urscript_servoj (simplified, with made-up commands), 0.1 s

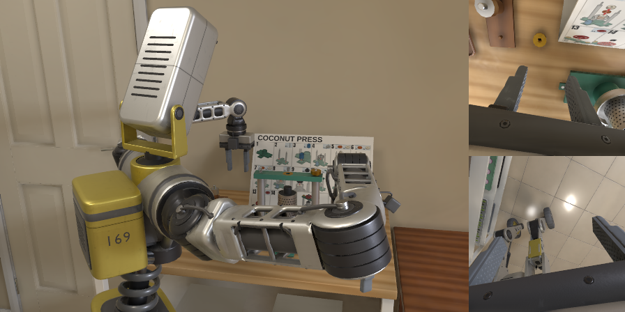R joints 132 69 -122 128 -74 88 -121, 329 -270 215, 0 0 -100, -7 -100 0, 110. L joints 105 69 -103 76 95 -92 -130, 462 476 186, 0 -1 -100, 68 -73 1, 49. Torso joints 462. Base. Camera -223 -931 720, 41 86 -30, 90 -44 -3
right: servoj([2.3073, 1.2068, -2.1329, 2.2387, -1.2942, 1.5277, -2.1128])
right: rq_move(0)
left: servoj([1.8308, 1.1999, -1.8019, 1.3314, 1.6650, -1.5997, -2.2655])
left: rq_move(141)
set_torso([0.462])
set_base([0.000, 0.000, 0.0000])

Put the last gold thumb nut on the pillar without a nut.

left: servoj([1.7094, 1.2338, -1.8175, 1.3337, 1.6402, -1.4648, -2.2447])
set_base([0.000, 0.000, 0.0002])
